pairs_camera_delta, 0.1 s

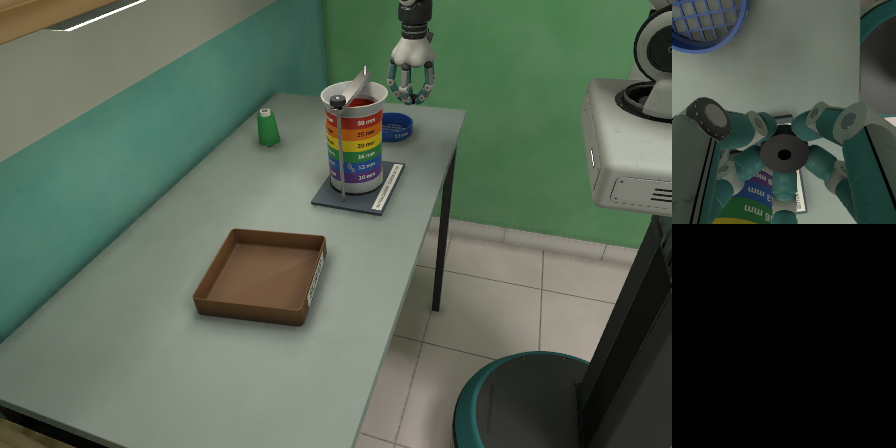R 191 -321 1210, 6 79 61, 11 60 -79, 27, tips 0 -22 145, 21 -6 146, 13 17 145, -12 17 145, -20 -6 145. Camera 671, -6 -79 -61

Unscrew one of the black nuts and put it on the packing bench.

position x=+25 y=+29 z=+35 rotation rx=+1.2 ry=+7.5 rz=+5.7 grip=-15 thumb thumb_x=+0 thumb_y=+7 thumb_z=-4 index index_x=-9 index_y=+4 index_z=-5 middle middle_x=-4 middle_y=-8 middle_z=-4 ring ring_x=+4 ring_y=-7 ring_z=-4 little little_x=+6 little_y=+3 little_z=-3
